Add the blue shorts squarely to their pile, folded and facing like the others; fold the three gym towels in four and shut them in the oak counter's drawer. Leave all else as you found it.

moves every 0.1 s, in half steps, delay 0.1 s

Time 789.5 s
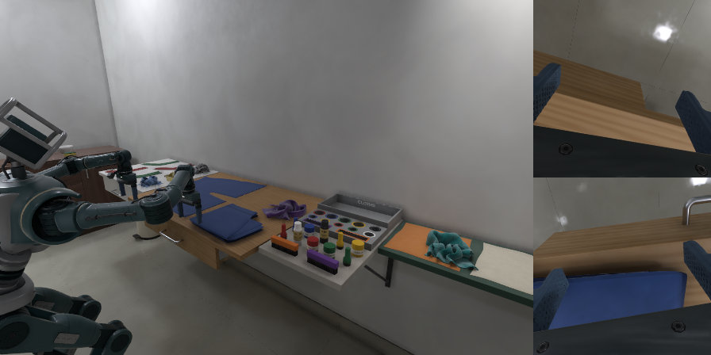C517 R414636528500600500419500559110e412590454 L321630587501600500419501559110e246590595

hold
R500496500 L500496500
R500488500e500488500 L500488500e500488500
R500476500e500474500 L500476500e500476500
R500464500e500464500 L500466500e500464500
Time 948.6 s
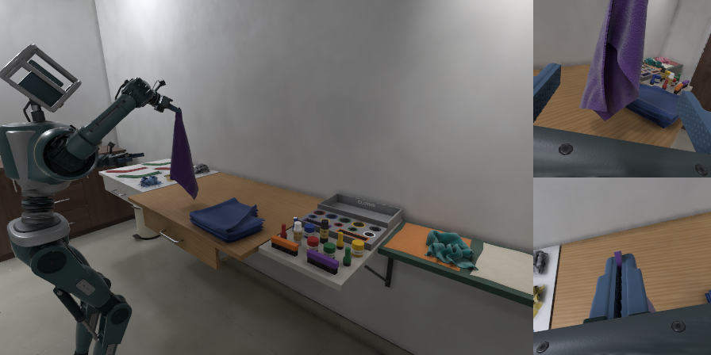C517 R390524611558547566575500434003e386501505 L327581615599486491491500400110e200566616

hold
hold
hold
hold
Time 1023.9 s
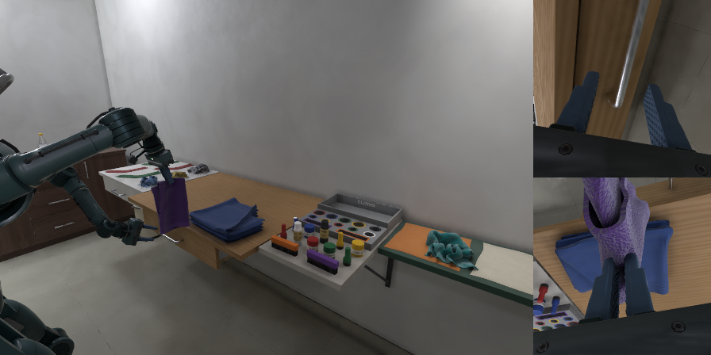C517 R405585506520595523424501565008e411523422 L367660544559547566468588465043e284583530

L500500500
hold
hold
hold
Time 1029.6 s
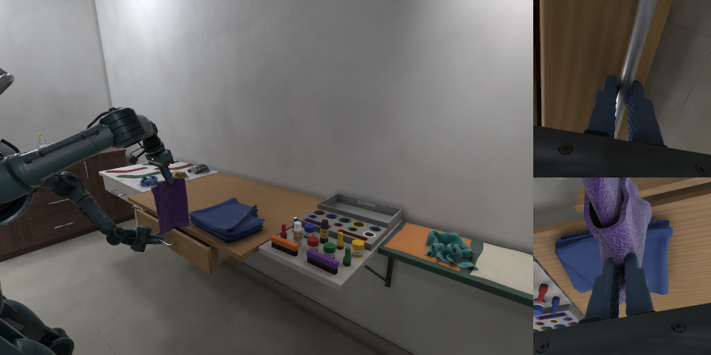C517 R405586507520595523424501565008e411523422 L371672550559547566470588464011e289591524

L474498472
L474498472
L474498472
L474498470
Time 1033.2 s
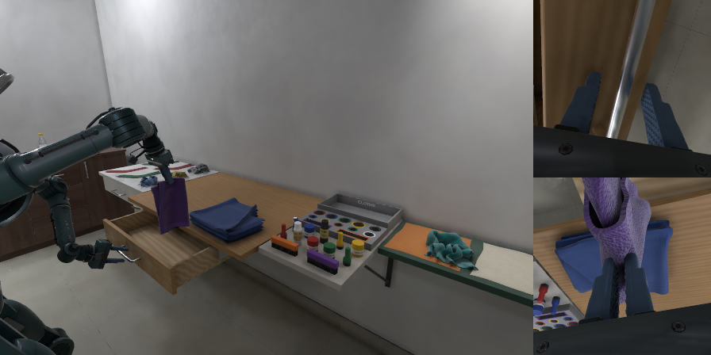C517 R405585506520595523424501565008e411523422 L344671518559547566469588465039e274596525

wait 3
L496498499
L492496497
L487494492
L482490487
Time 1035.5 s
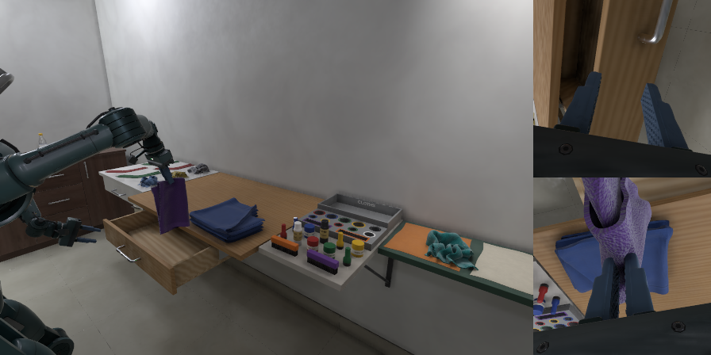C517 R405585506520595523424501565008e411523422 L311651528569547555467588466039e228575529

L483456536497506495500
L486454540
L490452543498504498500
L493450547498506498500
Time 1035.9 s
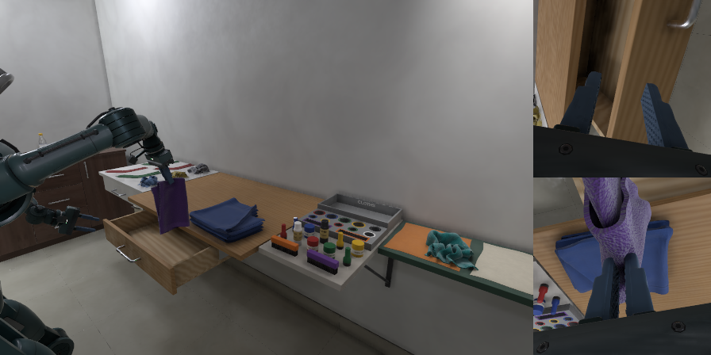C517 R405585506520595523424501565008e411523422 L307641536572546551468588465039e217565525

L494446552498506498500
L498444552496506497500
L502442555496506497500
L505440559499506496500
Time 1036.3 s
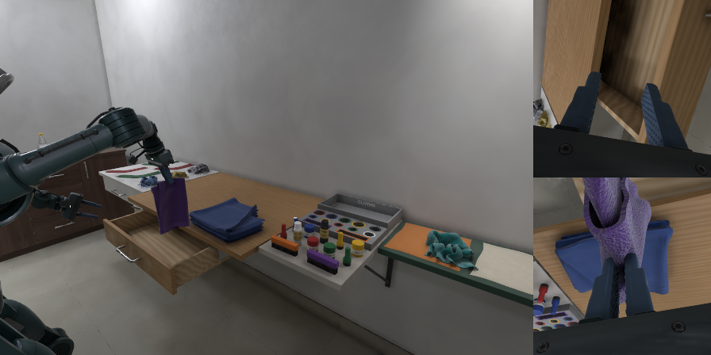C517 R405585506520595523424501565008e411523422 L307629547575546547468588465039e208556519

L509438560499506496500
L511438560498506498500
L509448548
L507474523
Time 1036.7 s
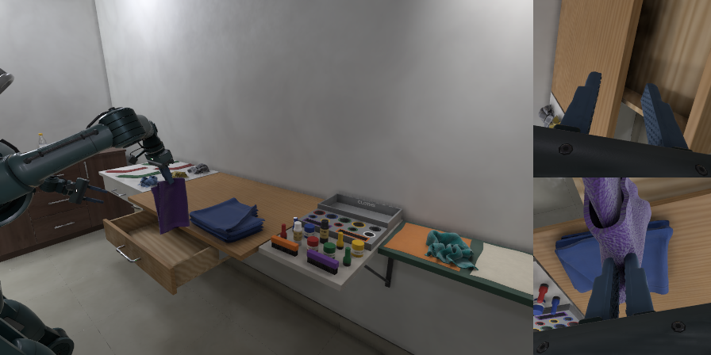C517 R405585506520595523424501565008e411523422 L308616560578545543468588466039e204553515

hold
L500500500500500500500
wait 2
R481504519502500502500
R460508539501500504500
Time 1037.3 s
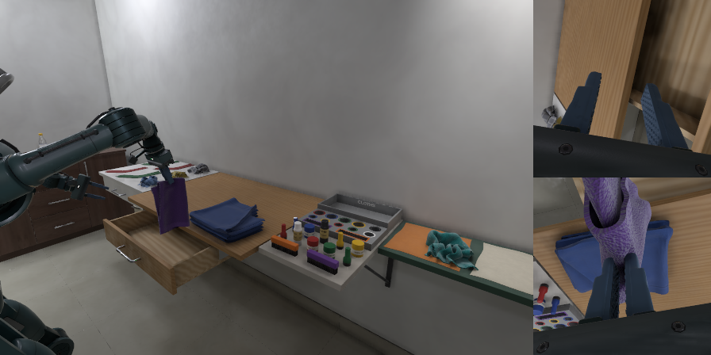C517 R405585506520595523424501565008e411523422 L309614561578545543468588466039e204553515

R451512547501500506500
R455512546503500507500
R457514544505500507500
R457516542505500507500
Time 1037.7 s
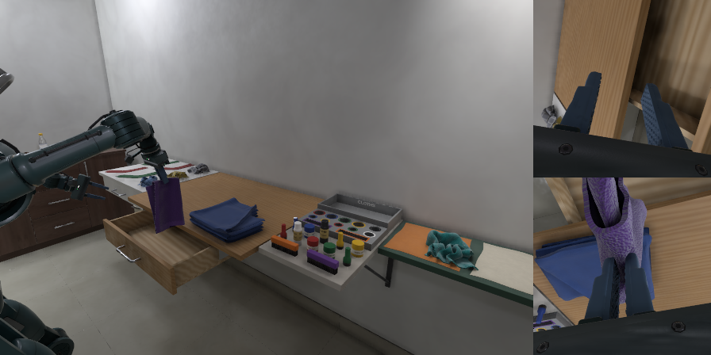C517 R397587514517596523424497565008e407525431 L309614562578545543468588466039e204553515

R460516541503500507500
R460518539503500507500
R462518537503500505500
R465520533503502505500
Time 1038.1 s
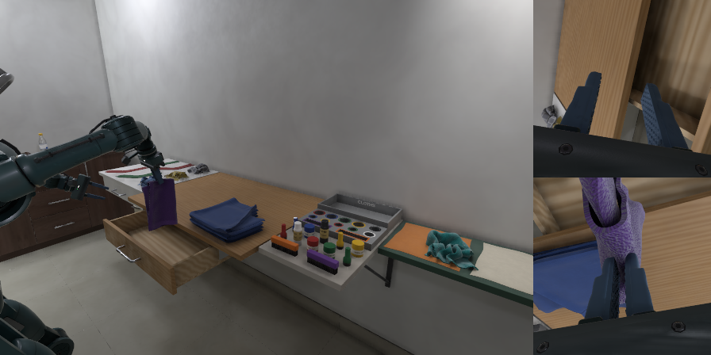C517 R389591523513596526425492565008e402529439 L309614561578545543468588466039e204553515

R467520534503502507500
R469522532503500507500
R472522528505500507500
R474522524505500507500
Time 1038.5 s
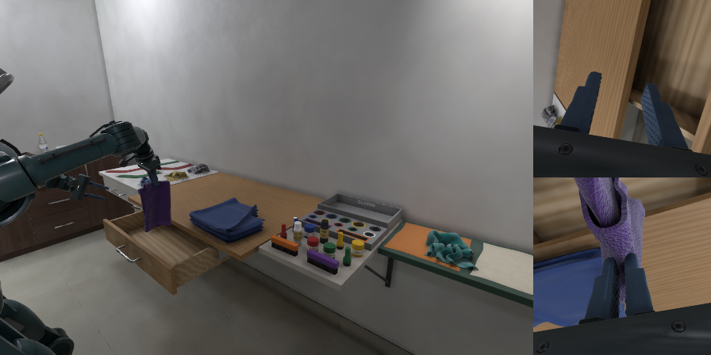C517 R380596532508596528426487566008e397533445 L309614561578545543468588466039e204553515

R476522523503500507500
R476524523503500507500
R479526521503500507500
R484526516503500507500
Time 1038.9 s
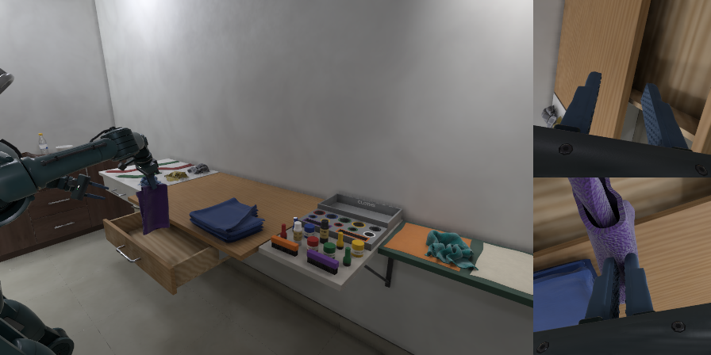C517 R376600536504595530426483565007e393538449 L309614561578545543468588466039e204553515

R486528514505500507500
R484530514505500507500
R486534512505500509500
R486536512505500509500
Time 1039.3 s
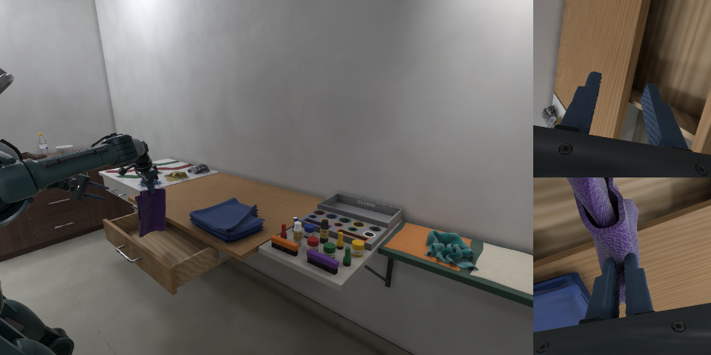C517 R371607540499595533427477565007e391543451 L309614561578545543468588466039e204553515

R488538512505500507500
R488542510505500507500
R488544510505500507500
R491542509505500507500e495524505
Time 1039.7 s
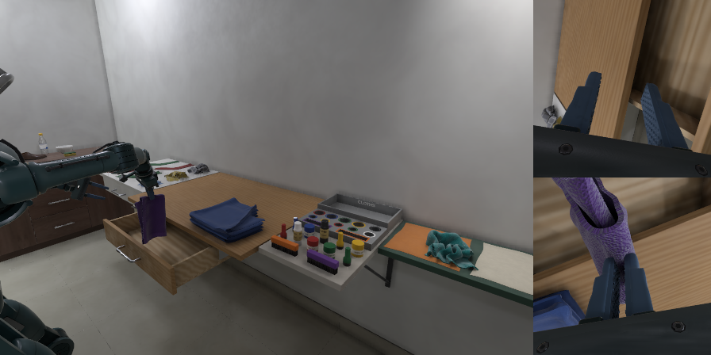C517 R369615543495593535428472564007e391549452 L309614561578545543468588466039e204553515

R491540507505500507500
R493540505505500509500
R495538505505500509500 L500500500
R497532504505500507500
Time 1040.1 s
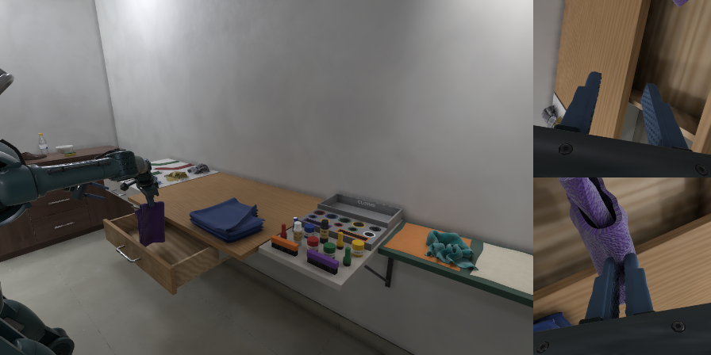C517 R367625544489592538430466562007e389555453 L309614561578545543468588466039e204553515

R498530500503500507500
R503528496503500507500
R509526493503500507500
R514524488503498505500
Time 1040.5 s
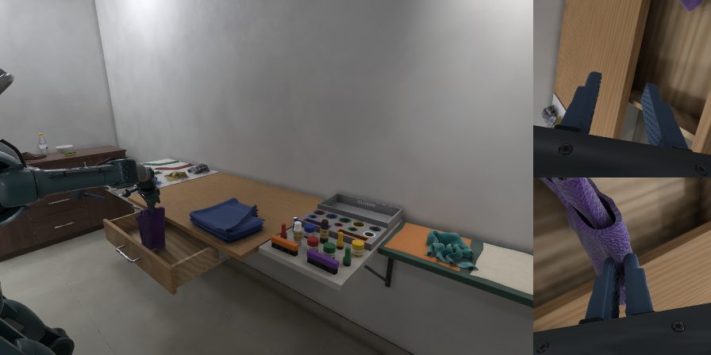C517 R366632544485590541431461561007e390561452 L309614561578545543468588466039e204553515

R518524485503498505500
R523524481503500507500
R526522477503500507500
R528520476503500507500
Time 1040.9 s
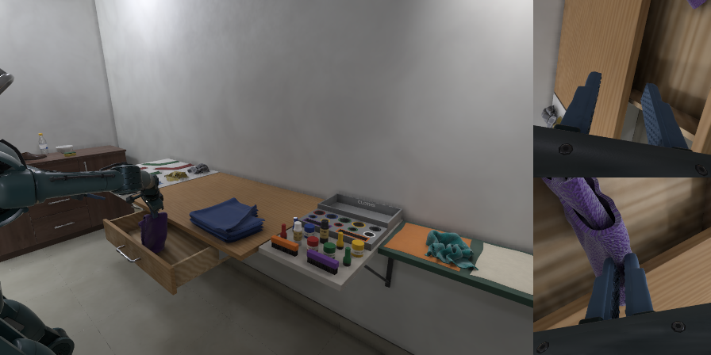C517 R370637541481589542433457560007e394564448 L309614561578545543468588466039e204553515

R530520472501498506500
R530516474501498504500
R519510483501500504500
hold
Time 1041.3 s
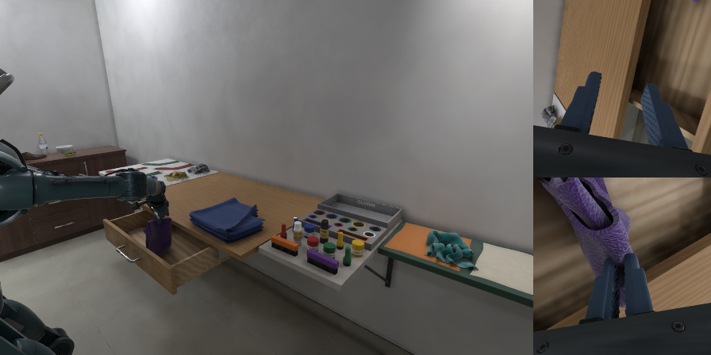C517 R377641536478587543433454559007e400567442 L309614561578545543468588466039e204553515

hold
hold
hold
hold
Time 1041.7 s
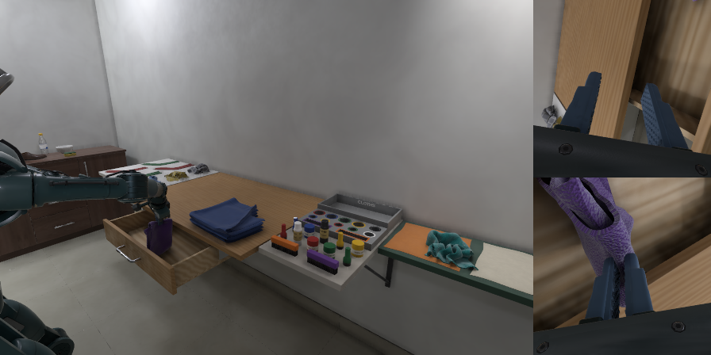C517 R377642535477587544434453559007e401568441 L309614561578545543468588466039e204553515

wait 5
R509512493
R518524485502500500500
R523530479
R521528481502500502500
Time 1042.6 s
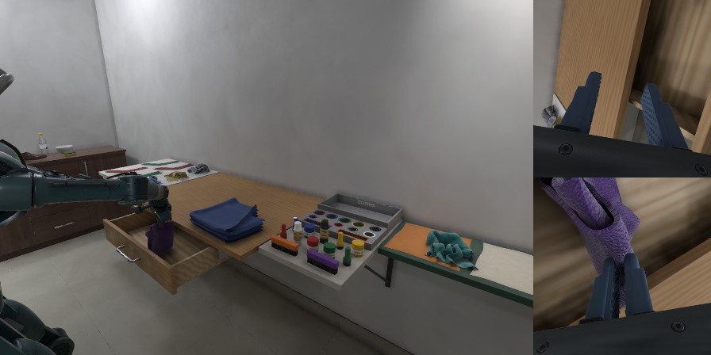C517 R380645533477587544434453558007e402569440 L309614561578545543468588466039e204553515

R519526483
R521528483502500502500
R519528483
R518526485502500502500
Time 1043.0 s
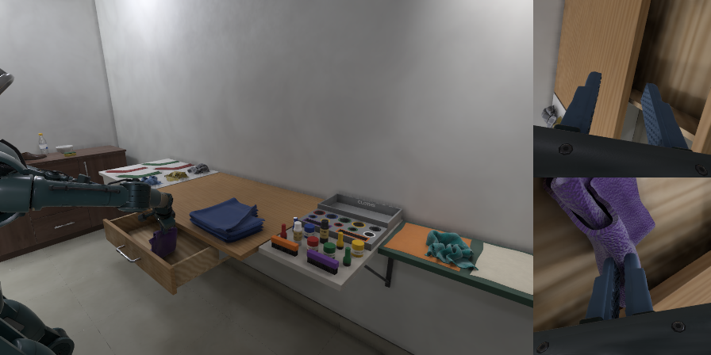C517 R384651529476586545434452558007e404573436 L309614561578545543468588466039e204553515

R518526485
R518526487
R514526486502500502500
R514524488
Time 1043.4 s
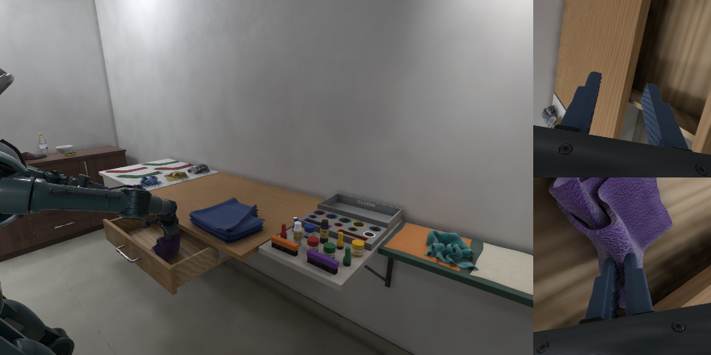C517 R388657526475586545435451558007e405577433 L309614561578545543468588466039e204553515

R514526486
R514524488502502500500
R512524490502500502500
R512524490502500502500
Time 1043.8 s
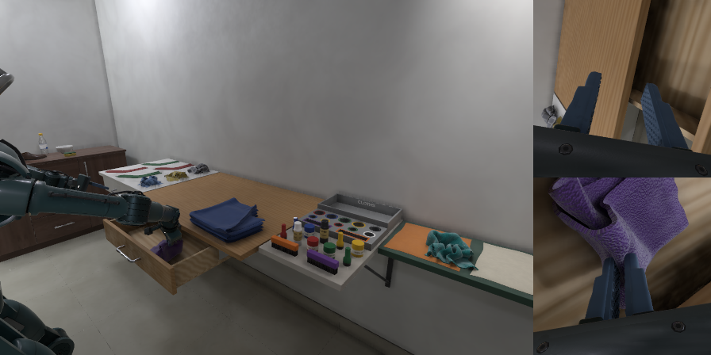C517 R391662523475585546435450557007e405581431 L309614561578545543468588466039e204553515

R512524490502500502500
R512524490502500502500
R512524490
R509524491502500502500
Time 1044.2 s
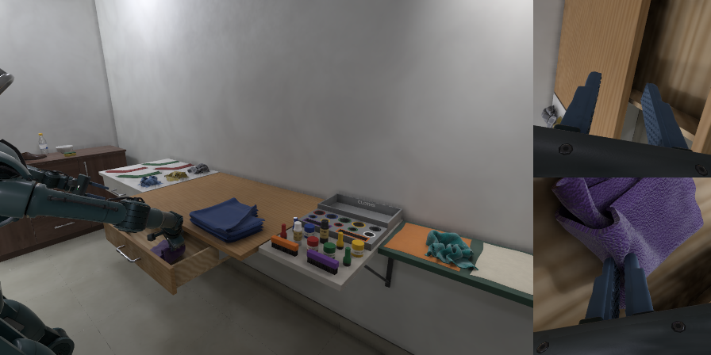C517 R394668521474584547436448557007e404585429 L309614561578545543468588466039e204553515

R507522493
R507522493502500502500
hold
R500504498
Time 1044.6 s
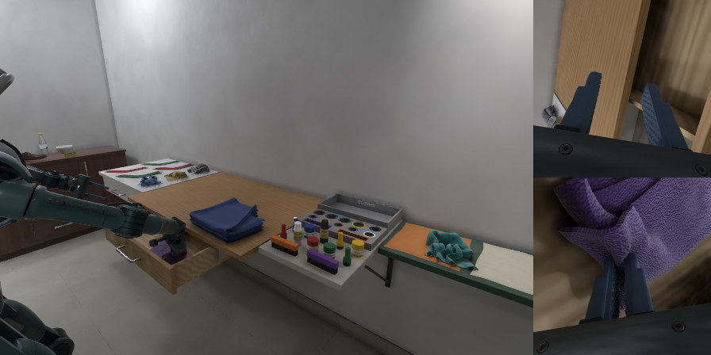C517 R395672519473584547436447556007e402589428 L309614561578545543468588466039e204553515

hold
hold
R502500500
hold
hold
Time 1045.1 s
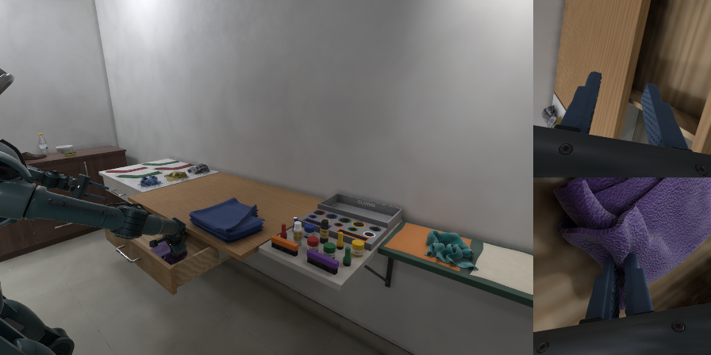C517 R396672519473584548436447556007e402589428 L309614561578545543468588466039e204553515

R505500497498500498500
R509500493495500493500
R513500492493500493500
R511500492491500493500
